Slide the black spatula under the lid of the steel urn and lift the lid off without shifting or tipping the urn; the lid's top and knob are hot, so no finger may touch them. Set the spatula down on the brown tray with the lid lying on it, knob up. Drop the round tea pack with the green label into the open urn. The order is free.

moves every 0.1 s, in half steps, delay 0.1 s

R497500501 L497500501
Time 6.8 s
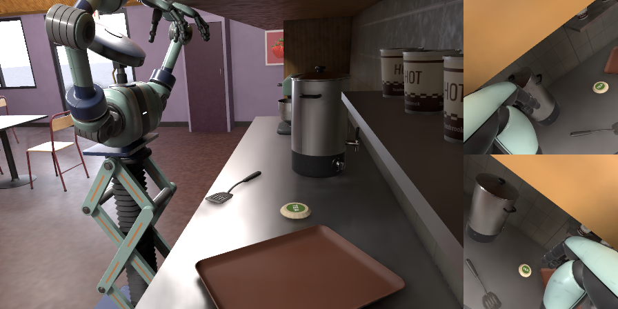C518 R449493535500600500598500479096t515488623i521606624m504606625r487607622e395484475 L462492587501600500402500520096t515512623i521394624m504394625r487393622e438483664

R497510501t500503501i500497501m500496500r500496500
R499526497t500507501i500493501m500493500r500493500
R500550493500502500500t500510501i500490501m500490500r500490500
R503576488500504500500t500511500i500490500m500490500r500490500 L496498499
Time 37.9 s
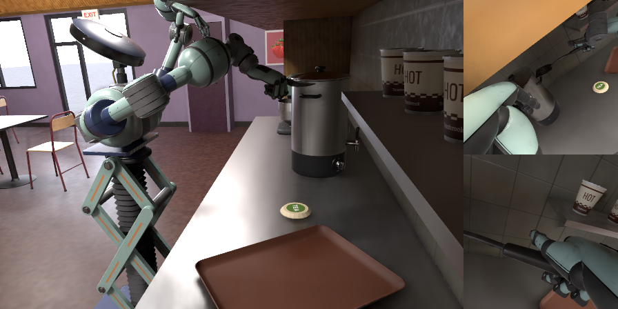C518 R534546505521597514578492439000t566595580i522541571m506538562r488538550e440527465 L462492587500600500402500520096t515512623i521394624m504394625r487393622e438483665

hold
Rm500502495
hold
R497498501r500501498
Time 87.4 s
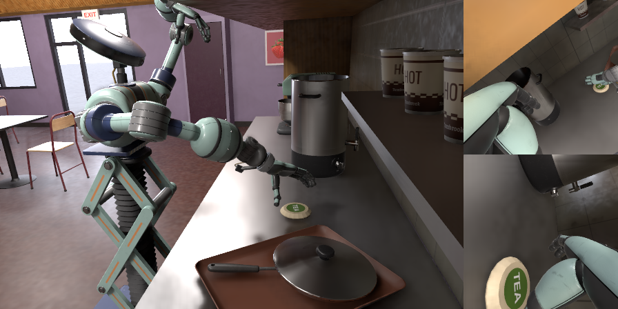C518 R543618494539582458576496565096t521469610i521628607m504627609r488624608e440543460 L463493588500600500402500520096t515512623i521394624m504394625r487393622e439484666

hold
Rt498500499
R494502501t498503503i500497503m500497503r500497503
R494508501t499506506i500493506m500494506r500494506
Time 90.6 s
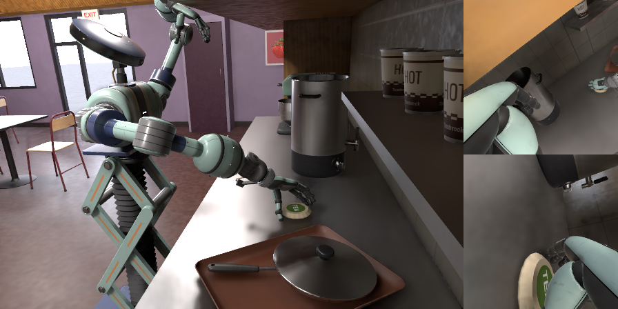C518 R544631494539582458576497565096t515479618i521615619m504615620r488616617e442553460 L463493588500600500402500520096t515512623i521394624m504394625r487393622e439484666

hold
hold
Rt500502501i500499501m500497502r500496502
Rt500505503i500495503m500494504r500493504
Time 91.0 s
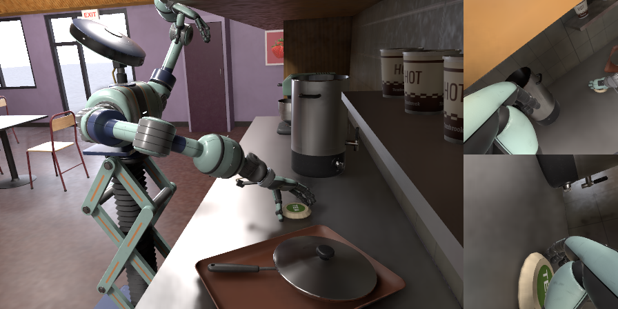C518 R544631494539582458576497565096t515479618i521614619m504615620r488616617e442553460 L463493588500600500402500520096t515512623i521394624m504394625r487393622e439484666

Rt500508504i500492505m500491504r500490504
Rt501511505i500490505m500489503r500489503
Rt501512504i500489503m500489501r500489501
Rt501510503i500488502m500489500r500490501
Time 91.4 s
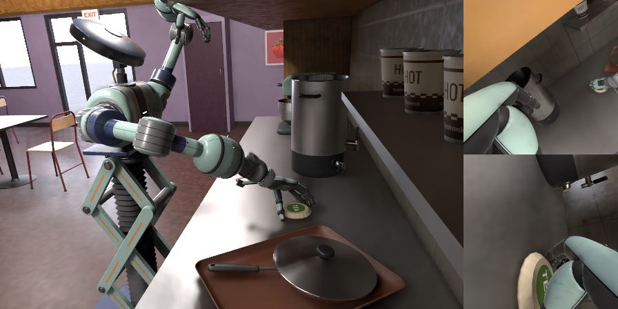C518 R544631494539582458576497565096t514485622i521608623m504606625r488605621e442553460 L463493588500600500402500520096t515512623i521394624m504394625r487393622e439484666

Rt501509502m500490500r500491500
Ri501491501m500489500r500490500
Ri501489501m500494500r500495500
R494506498499500502500t502508501i501487501m500495500r500495500
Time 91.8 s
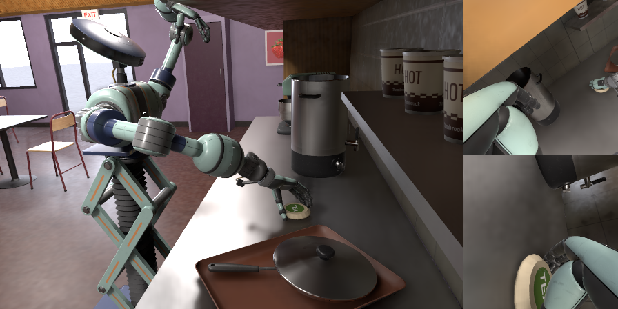C518 R544631494540582458576496565090t513492624i520600624m504594625r488592622e442553460 L463493588500600500402500520096t515512623i521394624m504394625r487393622e439484666

Rt502503501i501492501m499495500
Ri501492501
R493508500i501492501m500495500
hold
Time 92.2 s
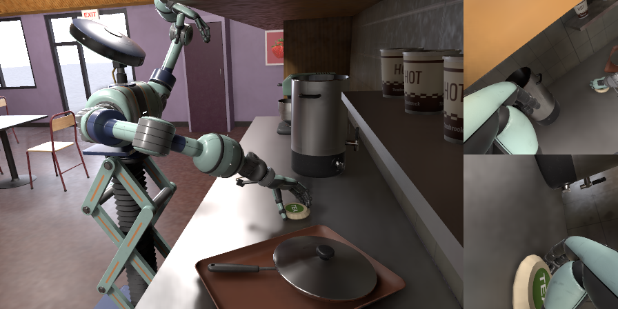C518 R544630494540582458576496565087t514491623i520595625m504591625r488587622e442553460 L463493588500600500402500520096t515512623i521394624m504394625r487393622e439484666

Rt501504501
hold
hold
Ri502497501
Rt501508502i501495501m500499500r500498500
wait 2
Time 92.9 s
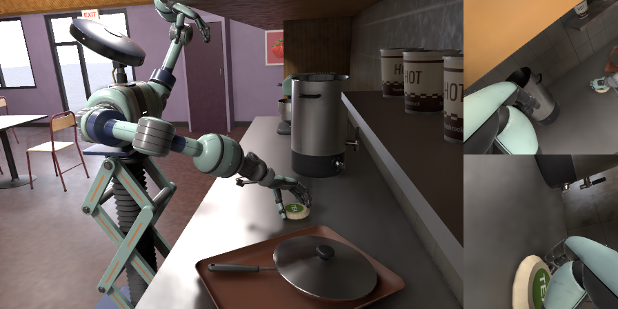C518 R544630494540582458576496565086t514491624i519595625m504590625r488586622e442553460 L462493588500600500402500520096t515512623i521394624m504394625r487393622e439484666

hold
R494504498
R493494500
R490480501
R487456505
R485436512497498498500
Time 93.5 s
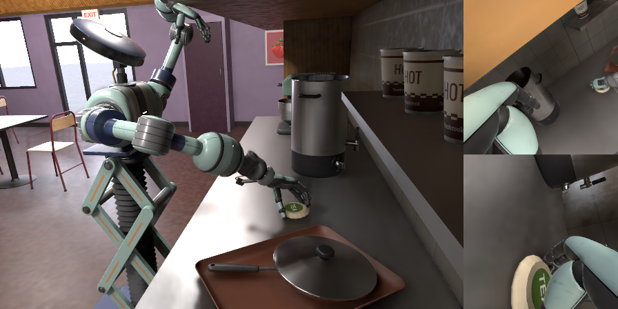C518 R543629494539582458576497565085t515493624i520593625m504590625r488585622e442551459 L463493588500600500402500520096t515512623i521394624m504394625r487393622e439484666

R485426526494496494500
R489418538492494490500e509464516
R491414552487492487500e514464522
R494412563485490483500e520468528
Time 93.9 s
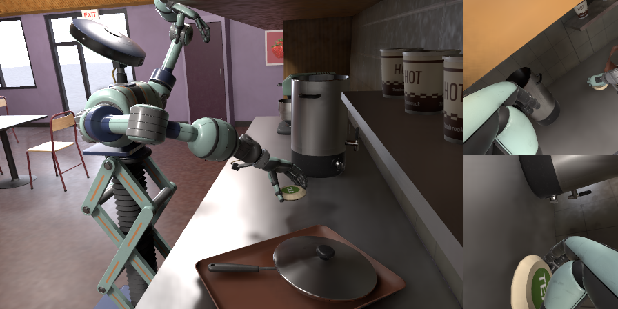C518 R541613498544579457574495567084t515493624i520593625m504590625r488585622e439543458 L462493588500600500402500520096t515512623i521394624m504394625r487393622e439484666

R495410569485488483500e522468532
R496410567485488483500e525464538
R496406567485490480500
R495408569485490480500
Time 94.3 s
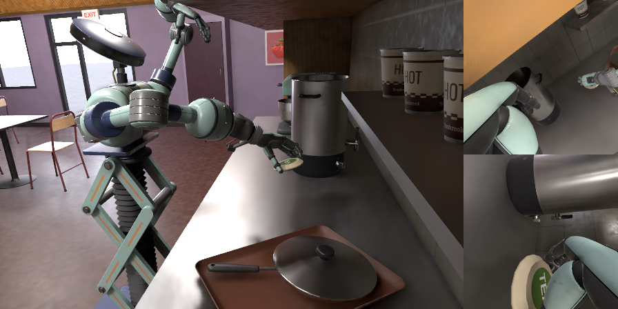C518 R542594512557567453568494573084t515493624i520593625m504590625r488585622e441534462 L463493588500600500402500520096t515512623i521394624m504394625r487393622e439484666

R497410568486490481500
R499408569486488481500e523462549
R499412569485488483500
R498410571485490483500
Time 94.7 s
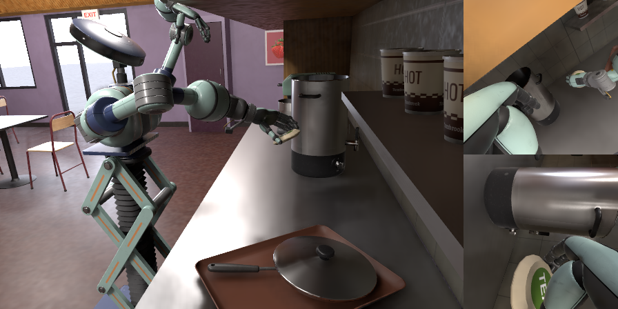C518 R543574526570552451561493579084t515493624i520593625m504590625r488585622e443525469 L463493588500600500402500520096t515512623i521394624m504394625r487393622e439484666

R498412571486490481500
R498412571486490481500e516468554
R499412569486490481500e514466558
R500410572485488483500e513470557
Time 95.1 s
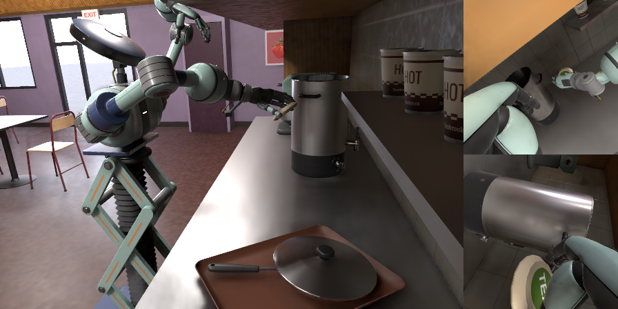C518 R544554542579537452554494584084t515493624i520593625m504590625r488585622e445515479 L463493588500600500402500520096t515512623i521394624m504394625r487393622e439484666

R500412572485488483500e513474557
R499414569486490481500e511476558
R499412569486490481500
R502418569488490482500
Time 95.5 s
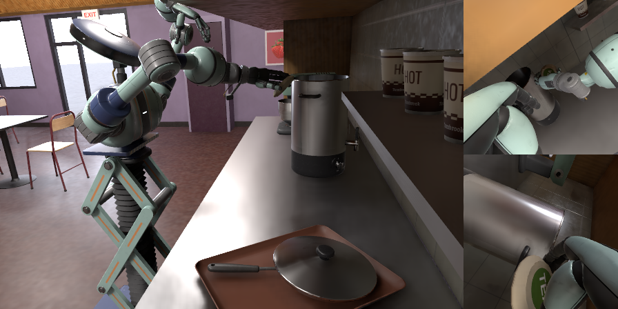C518 R545535557587521455546497589084t515493624i520593625m504590625r488585622e445506491 L463493588500600500402500520096t515512623i521394624m504394625r487393622e439484666

R512432564490490486500
R529450558492492490500
R547470548496496492500e532518567
R559490542
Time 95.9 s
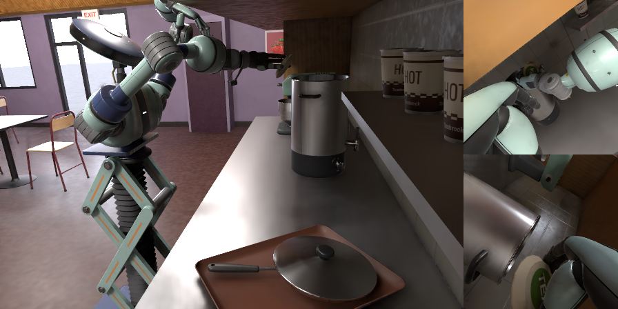C518 R549520571591508460540500592084t515493624i520593625m504590625r488585622e446502502 L463493588500600500402500520096t515512623i521394624m504394625r487393622e439484666

R563498540e546550567
R565500539e555572566
R564502538500498500500e555584568
R561506534e551588578
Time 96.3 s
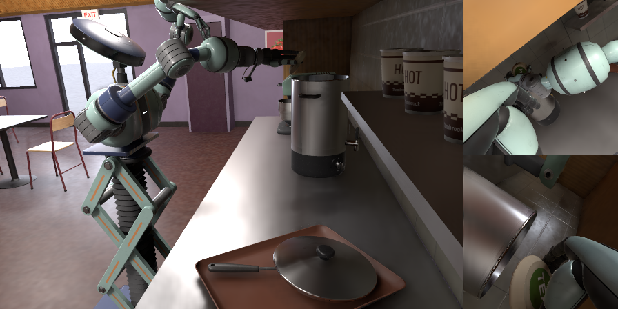C518 R563518580591507460540500592084t515493624i520593625m504590625r488585622e453509516 L463493588500600500402500520096t515512623i521394624m504394625r487393622e439484666

R552506530e539582582
R544504527e526574590
R533502522e515568589
R519502515e509560580
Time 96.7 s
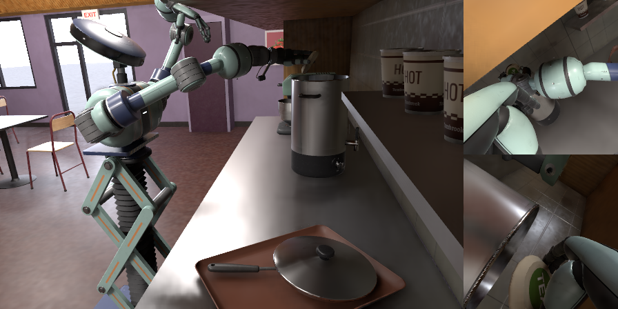C518 R577519587592507460540501592084t515493624i520593625m504590625r488585622e459522531 L463493588500600500402500520096t515512623i521394624m504394625r487393622e439484666

R506506506500500500500e504550558
hold
hold
hold
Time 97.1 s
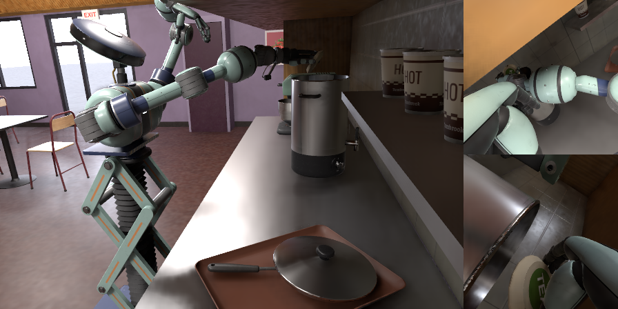C518 R581519589592507460540501592084t515493624i520593625m504590625r488585622e460528540 L463493588500600500402500520096t515512623i521394624m504394625r487393622e439484666

hold
R485502497t500502500i501502499m500503499r499506500
Rt498491497i501515495m500517496r500517498
Rt500481491i500524491m500527492r500531492
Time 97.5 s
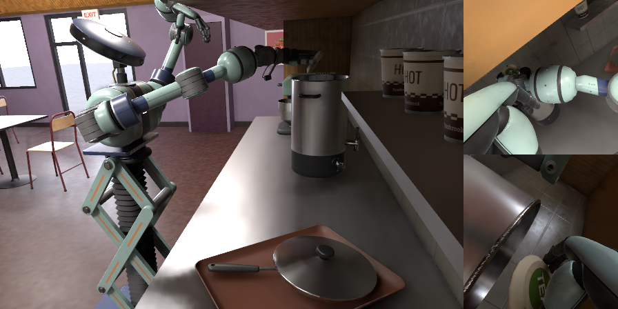C518 R581519589592507460540501592088t515492624i521596624m504593625r488589622e460528540 L463493588500600500402500520096t515512623i521394624m504394625r487393622e439484666

Rt500480490i500524490m500521494r500525493
Rt500487492m500516493r500515494
Rt499495496r500509495
Rt500499499i500501499
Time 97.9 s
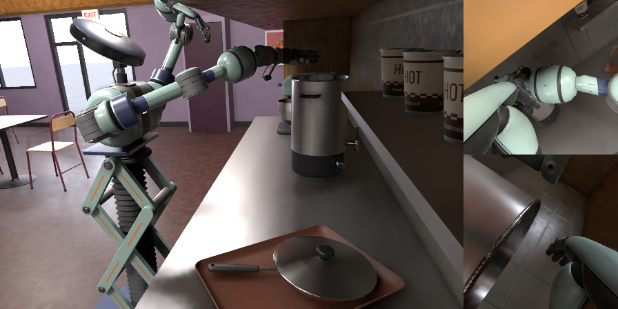C518 R581519589592507460540500592096t515471614i521622614m504620616r488618614e460528540 L463493588500600500402500520096t515512623i521394624m504394625r487393622e439484666

hold
hold
hold
hold
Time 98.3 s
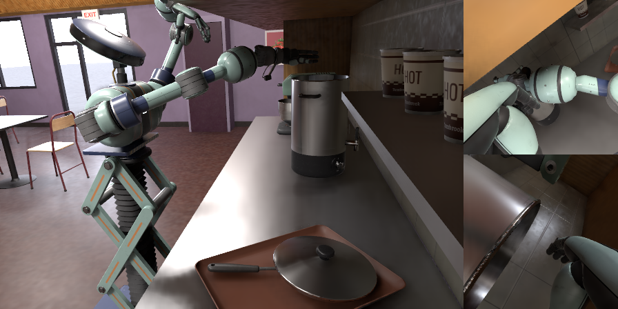C518 R581519589592507460540500592096t515471614i521622614m504623615r488623611e460528540 L463493588500600500402500520096t515512623i521394624m504394625r487393622e439484666

hold
R474500492
R462500489
R450498481
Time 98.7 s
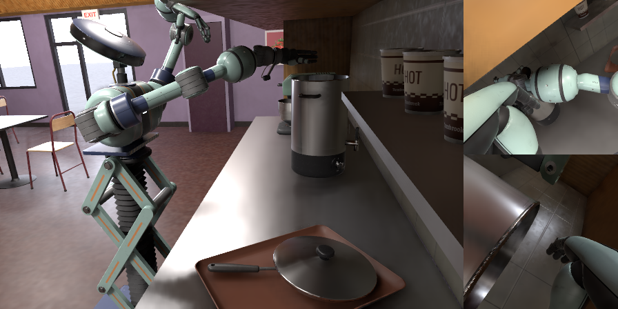C518 R579519589592507460540500592096t515471614i521622614m504623615r488623611e460527538 L463493588500600500402500520096t515512623i521394624m504394625r487393622e439484666

R440498479e502488439
R432494476
R421494474
R411496467
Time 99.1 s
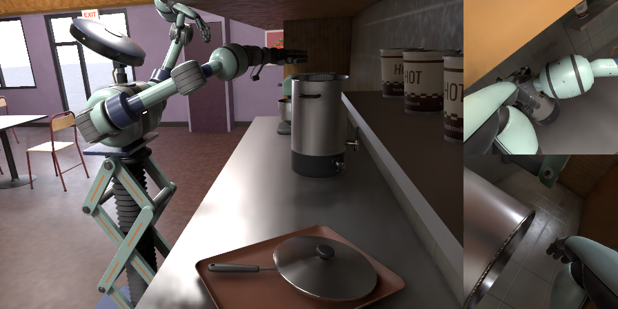C518 R567518584592507461539500592096t515471614i521622614m504623615r488623611e460522521 L463493588500600500402500520096t515512623i521394624m504394625r487393622e439484666

R404500460
R405502455
R409506453e480494429
R410506454
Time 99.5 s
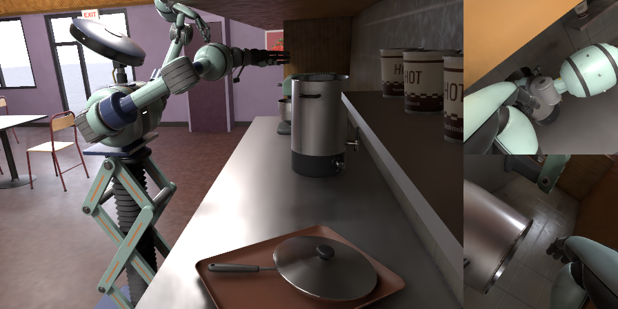C518 R547518575592506461539500592096t515471613i521622614m504623615r488623611e456518502 L463493588500600500402500520096t515512623i521394624m504394625r487393622e439484666

R425504464
R445504475
R470502487
hold
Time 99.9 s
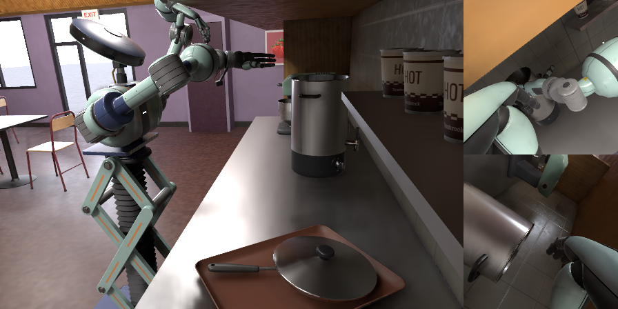C518 R533519568592507461539500592096t515471613i521622614m504623615r488623611e451516490 L462493588500600500402500520096t515512623i521394624m504394625r487393622e439484666

R497498501
hold
hold
hold
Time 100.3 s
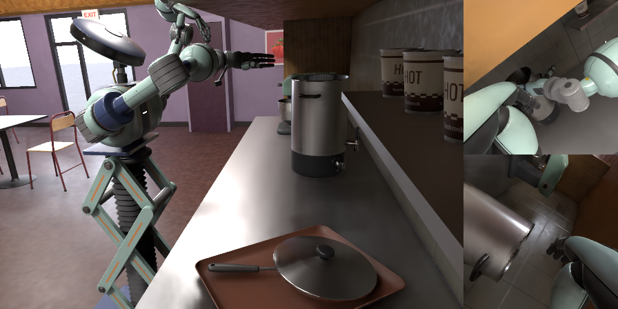C518 R533519568592507461539500592096t515471613i521622614m504623615r488623611e450516489 L463493588500600500402500520096t515512623i521394624m504394625r487393622e439484666

hold
hold
hold
hold
hold
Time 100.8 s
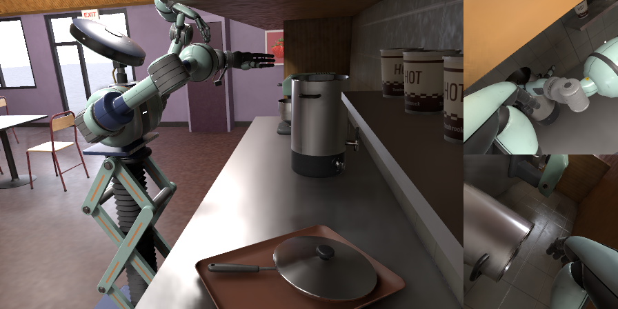C518 R533519568592507461539500592096t515471613i521622614m504623615r488623611e450516489 L463493588500600500402500520096t515512623i521394624m504394625r487393622e439484666

hold
hold
hold
hold
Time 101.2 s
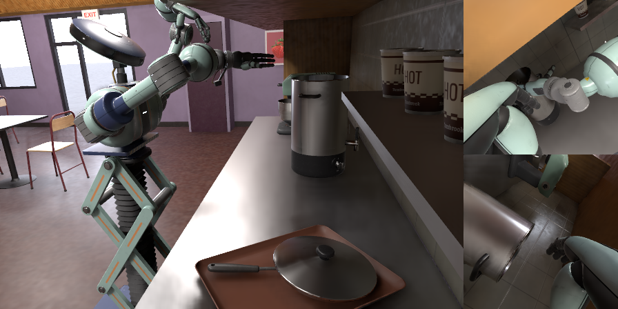C518 R533519568592507461539500592096t515471613i521622614m504623615r488623611e450516489 L463493588500600500402500520096t515512623i521394624m504394625r487393622e439484666

hold
hold
hold
hold
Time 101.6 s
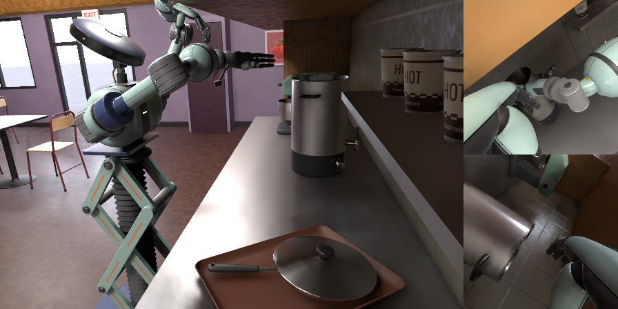C518 R533519568592507461539500592096t515471613i521622614m504623615r488623611e450516489 L463493588500600500402500520096t515512623i521394624m504394625r487393622e439484666

done
